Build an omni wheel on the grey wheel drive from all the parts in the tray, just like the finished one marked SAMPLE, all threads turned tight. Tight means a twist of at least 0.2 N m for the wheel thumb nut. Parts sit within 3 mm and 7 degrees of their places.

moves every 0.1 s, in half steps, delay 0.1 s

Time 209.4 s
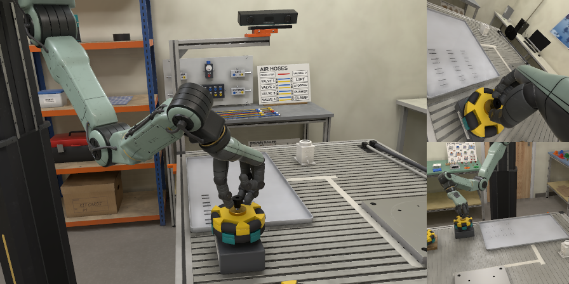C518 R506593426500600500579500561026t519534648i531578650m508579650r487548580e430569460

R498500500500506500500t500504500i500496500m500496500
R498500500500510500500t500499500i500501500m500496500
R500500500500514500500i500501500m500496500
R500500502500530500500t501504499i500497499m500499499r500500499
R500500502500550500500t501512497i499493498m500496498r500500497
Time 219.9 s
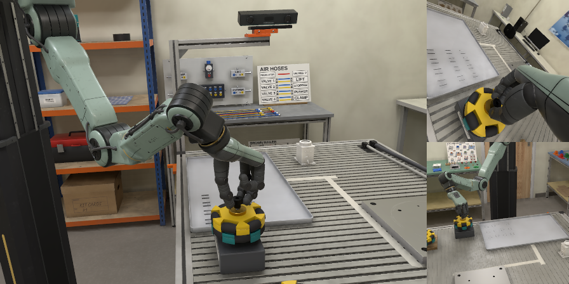C518 R506593426500600500581500559018t520537649i531575650m508575650r487549579e430570461

R500500500500514500500t501512496i499495498m500496498r500500498
R500500502500532500500t502518494i498492497m500492496r500500496
R500500502500550500500t503519494i498491497
R500500502500568500500t503519494m500491496r500500497
R500500502500580500500r500500497
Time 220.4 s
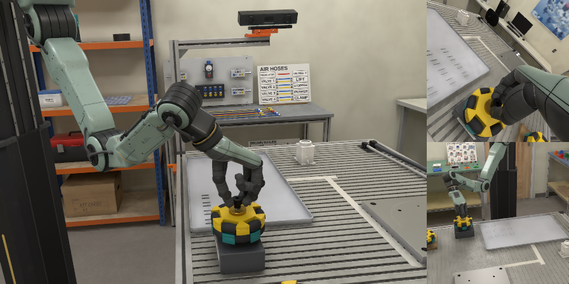C518 R506593426500600500595500531015t519539648i531574650m508574649r487549576e426575465

R500500502498584500500r500500497
R500500504498584500500r500500497
R502498502498584500500r500501497
R502498502498584500500
R502500502498582500500r500501497
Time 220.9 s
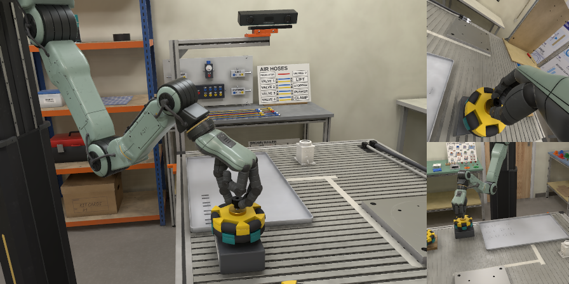C518 R506593427500600501588501453015t519539649i531574650m509574649r487550571e421584479

R502500502498582500500
R502500502500582502500
R502500502500584502500r500502498
R502500502498586502500
R504500500498586502500
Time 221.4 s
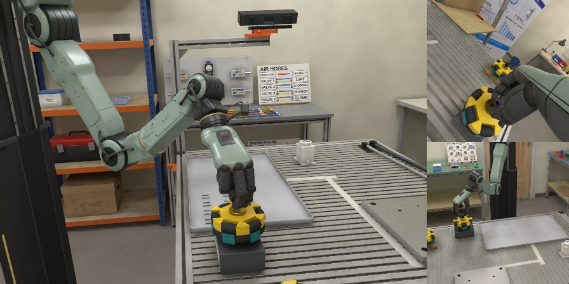C518 R506593427501600501535501406015t519539649i531574650m509574649r487551568e428583487

R504500500500588502500
R502498500500568502500
R502498500498532502500
hold
R500498500500500502500
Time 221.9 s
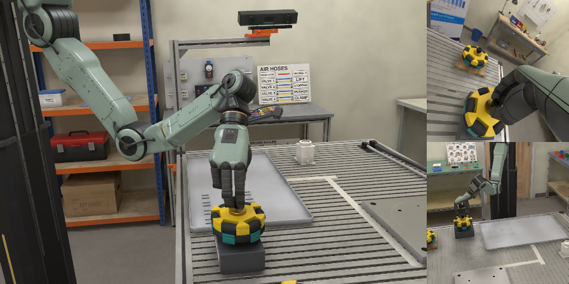C518 R507593427501600499472500404015t519539648i531574650m509574649r487552567e440576487

Rt504516495i499493498m499493498
R500498500500498502500t502508498i499496499m499496499
R500498500500494500500t499500500i499500500m501500500
R500500500502492500500t499500500i500501500m501500500
R500500500502492500500t500499500m501501500
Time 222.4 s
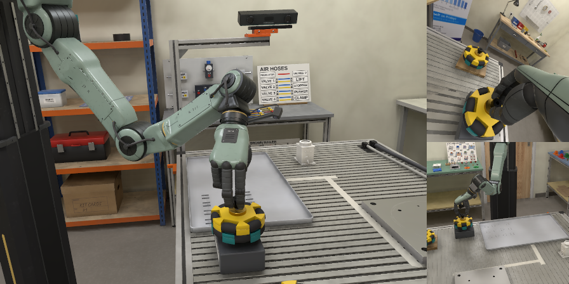C518 R507593427500600500475500403018t519538649i530575650m508575650r487552567e440576487

R500500500500484500500i500501500
R500500500500470500500t500499499m500502499
R500500500500450500500t500497499i500503499m500504499
R498500500500428500500t499496499m500504499
R496500500500418500500t500498500i500502500
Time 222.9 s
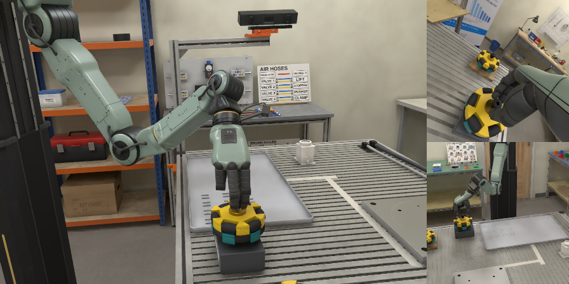C518 R507593427499600500506500400023t519535648i531577649m509578649r487552567e435579487

R498500500500416498500t500498501m499500501r500498505
R498500498500418498500r500498506
R498500498502418498500r500499506
R500500500502418498500r500499507
R500502498502418498500i500501500r500499506
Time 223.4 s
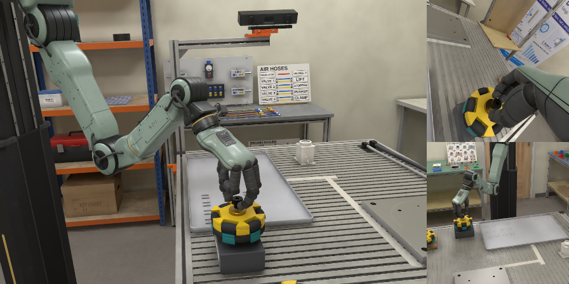C518 R506593427499600500576500435027t519532649i531579650m508579650r487550573e423585484

R498500498502418500500r500498505
R498500498502418500500
R500500498502416500500
R500500498502414500500
R500500498502414500500
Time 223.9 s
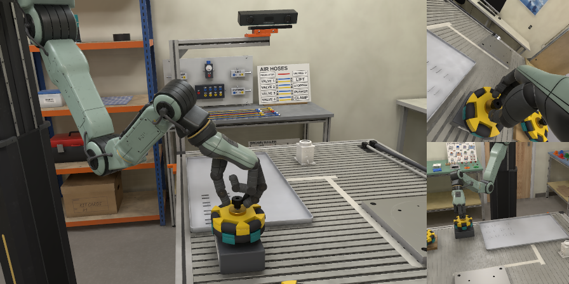C518 R506593427499600499600501509028t519532649i531579650m508579650r487548579e423580472

R500500498502414500500
R500498498502432500500
R500498498504466500500
R500498500
hold
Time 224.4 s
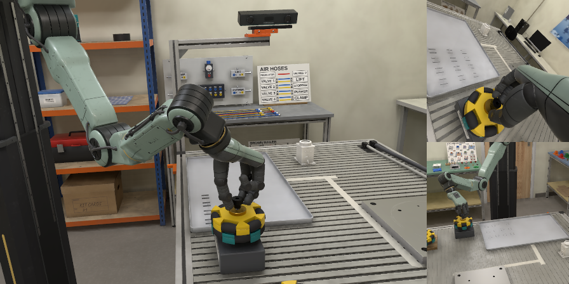C518 R506593426500600500579500562028t519532649i531579650m508579650r487548579e430569460

R500498502500500500500
R500500500
hold
Rt501505500i500497500m500497500
R500500500500504502500t501506500i500496500m500495500
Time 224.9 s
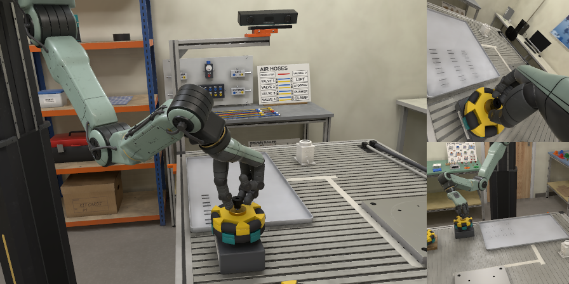C518 R506593426500600500579499562028t519532649i531579650m508579650r487548579e430569460

R500500502500506502500t501506500i500496500m500495500
R500500502500504500500t500505500i500495500m500495500
R500500500500506500500t500501500i500495500m500500499
R500500500500510500500t500503499i500499500m500499499
R498500500500522500500t501510497i499498499m500496498r500501499
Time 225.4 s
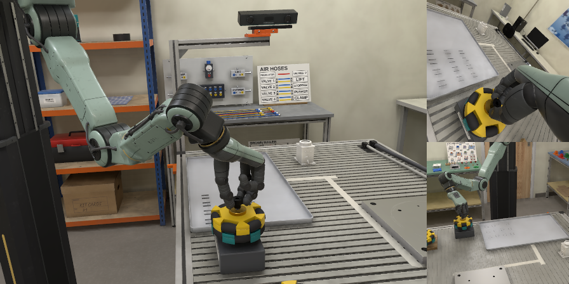C518 R506593426500600501582500557019t519537650i531574650m508575650r487548579e430570461

R498500500498540500500t502516495i499495498m500493498r500500496
R500500502498558500500t502516495i499493497m500492497
R500500504500574500500t502517495i499492497m500492497r500500496
R500500504500582500500t503519494i498491497m499491496r500500497
R500500504498584500500r500500497
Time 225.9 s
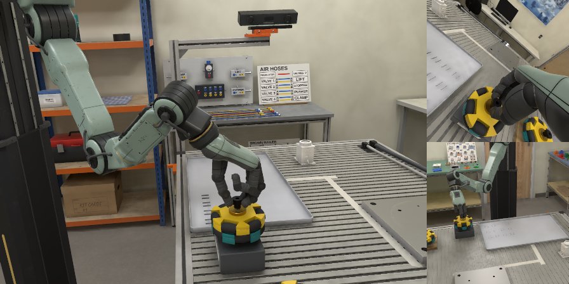C518 R506593426499600501599501517016t519539649i531574649m508573649r487548575e424578469

R500500502498582500500r500501497
R502500502498582500500t503519494m500492497r500501497
R502500502498582500500
R502500502498582500500r500501497
R502500502498584500500
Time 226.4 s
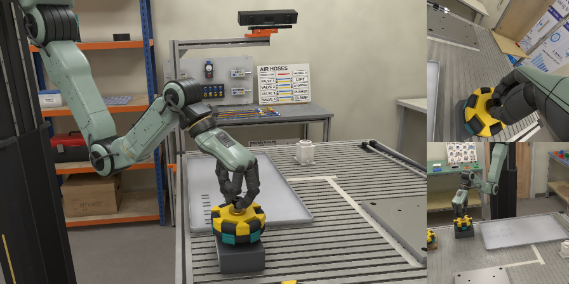C518 R506593427500600501581501441015t519539649i530574650m507573649r487549571e422585482

R504500502498584502500
R504500502500584502500r500502499
R504500500500586502500
R504500500498588502500
R504500500498582502500
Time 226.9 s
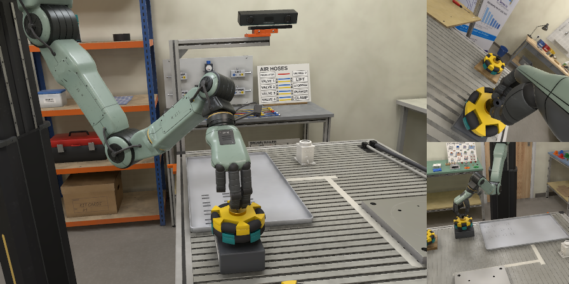C518 R506593427501600501512501401015t519539649i530574649m507573649r487552568e432581487

R502500500498552502500
R502498500500520502500
hold
hold
R502500500500496502500t502511497i499495498m500496498
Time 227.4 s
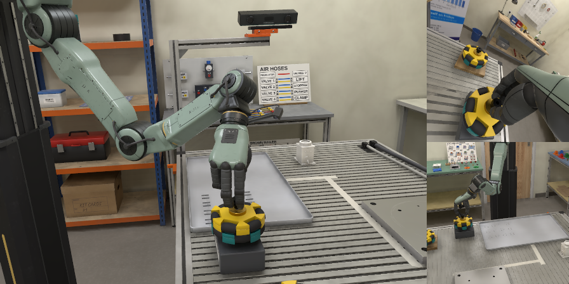C518 R506593427500600500472500404015t519539649i530574649m507573649r487552568e440575487

R502500500500492500500t500501500i500499500m500499500
R500500500500492500500t500499500i500501500m500501500
R500500500500490500500
R502500500500476500500t500500499i500501500m500501500
R500500500500460500500t500499500i500501500m500501500
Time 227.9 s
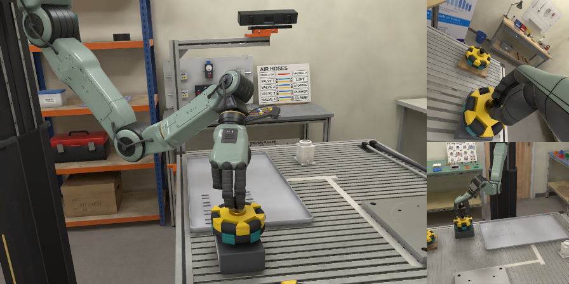C518 R506593427500600500478500402019t519537649i531576650m507574650r487552568e439576487

R498500500500438500500t500497500i500504500m500504500
R498500500500422500500t500496500i500503500
R498500500500418500500t500498500i500501500
R498500498502418500500t500498500r500498505
R498500498502418498500t501499500r500497508
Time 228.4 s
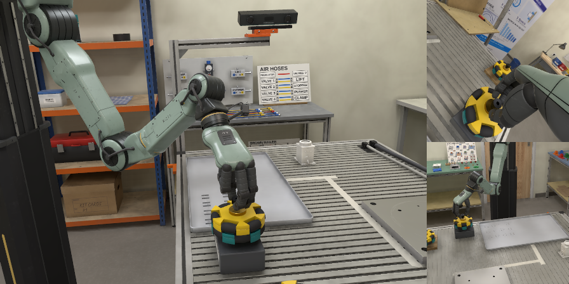C518 R506593427499600500545500411026t519534649i531579650m507579650r487552568e428583487

R498500498502416498500i500501500m501500500r500497508
R498500498502418498500r500499506
R498500498502418498500r500500504
R500502498502418500500r500500503
R500500498502418500500
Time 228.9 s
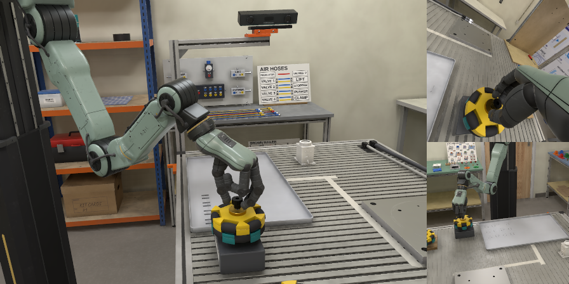C518 R506593427499600499595500470027t519533649i531579650m508579650r487549578e421584479

R500500498502416500500
R500500498502414500500
R500500498502414500500
R500498498502418500500
R500498498502448500500
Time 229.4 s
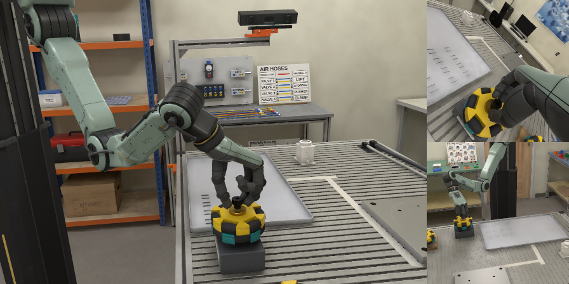C518 R506594426500600499591501541027t519533649i531579650m508579650r487549580e427574465

R500498500502482502500
hold
R498498502502500500500
hold
hold
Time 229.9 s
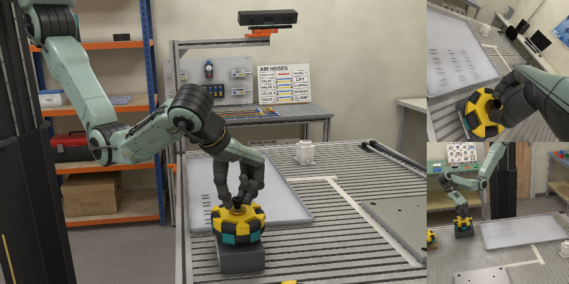C518 R506593426500600500579500562027t519533649i531579650m508579650r487549580e431569460

R502500500500502500500t500501500m500499500
R500500500500504500500t500505500i500496500m500495500
R500500500500506500500
R500500500498506500500t500505500i500496500m500495500
R500500500500508500500t500499500i500496500m500496500
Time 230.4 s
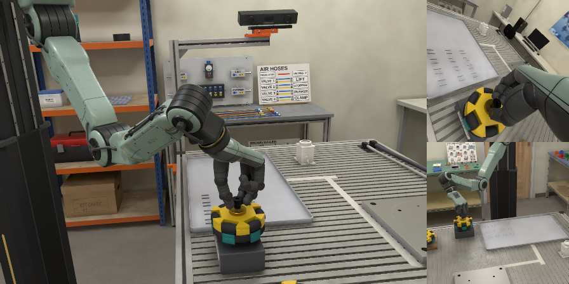C518 R506593426500600500581500559020t520536649i531576650m508575650r487549580e430570461

R500500502500514500500t500503499i500499500m500498499
R498500500500532500500t501511497i499496499m499496498r500500497
R498500500500552500500t502519494i499494497m499493496r500500496
R498500502500568500500t502519494i499493497m499492496
R500500504498580500500i499492498m500491497r500500497
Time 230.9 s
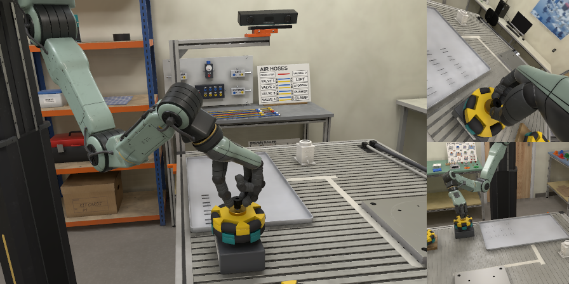C518 R506593426500600501595500530016t519539648i531574649m508573649r487549576e426575465

R500500504498584500500t503517495i499492498r500500497
R502500504500584500500r500500497
R502500502500582500500r500500497
R502500502498582500500r500501497
R502500504498582500500
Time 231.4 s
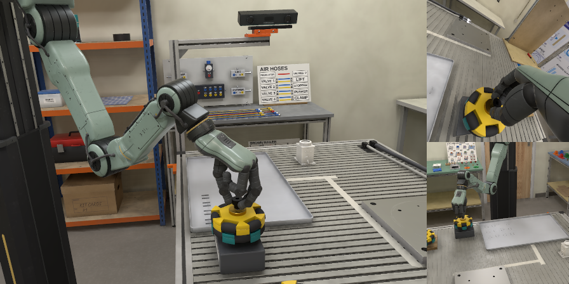C518 R506594426500600501588500453015t519539648i531574649m508573650r487549572e421584479

R502500504498582502500r500501497
R502500502498584502500
R504500502498584502500
R504500502500586502500r500502499
R504500502500586502500
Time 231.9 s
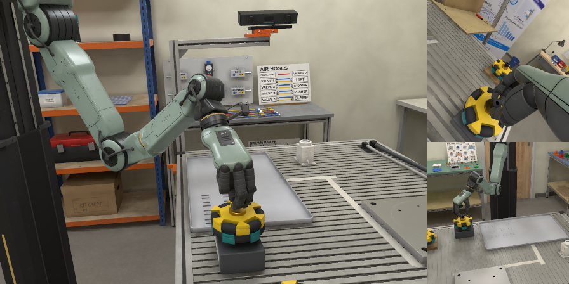C518 R506594427500600501527500404015t519539648i531574649m508573650r487550569e428583487

R504500502498586502500
R504500502498566502500
R504498500500532502500
hold
R502500500
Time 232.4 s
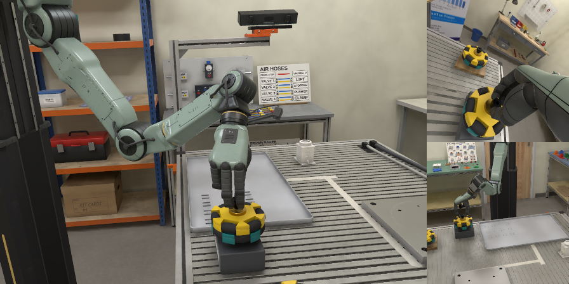C518 R506593427500600500472500404015t518539648i531574649m508573650r487552568e440576487

hold
R502500500500498502500t502509498i499496499m500496498
R502500500500494502500t500499500i500499500m500499500
R502500500500492500500i500501500m500501500
R502500500500492500500
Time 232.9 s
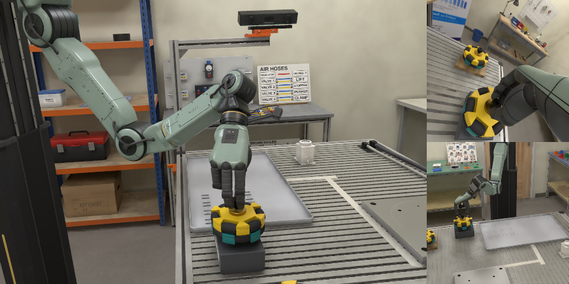C518 R506593427500600500473500404017t518538648i531574650m508573650r487552568e440576487

R502500500500484500500t500500499i500501500m500501500
R502500502502468500500t500499500i500501500m500501500
R500500502502448500500t500497500i500504500m500504500
R498500500500430500500i500503500
R498500500500420500500t500499500i500501500m500503499
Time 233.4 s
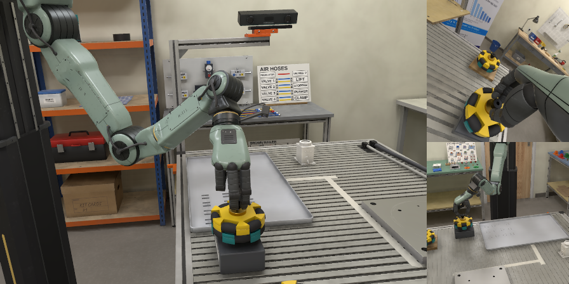C518 R507593427500600500507500400023t518535648i531577650m508577650r487552568e435579488

R498500500500416500500t501500500m500502500r500499503
R498500498500416498500t501500500i500501500m500501500r500497507
R498502498502418498500t501499500r500497508
R498500498502420500500r500498507
R498500498502418500500r500500505
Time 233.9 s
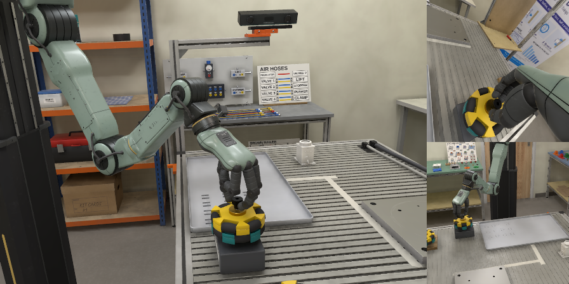C518 R506593427499600500576500435026t519534648i531579650m508579650r487549575e423585484

R500502498502418498500r500500503
R500500498502418498500
R498500498502416500500r500500501
R500500496502416500500
R500500496502414502500
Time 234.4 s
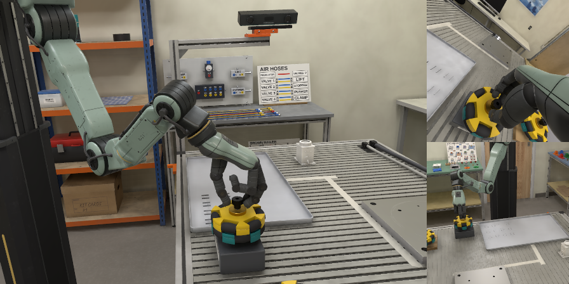C518 R506594427500600499600500510027t519533648i531579650m508579650r487549579e423580472

R500500498502414502500
R500498500504430500500
R500498500504466500500
hold
R498500502500500502500
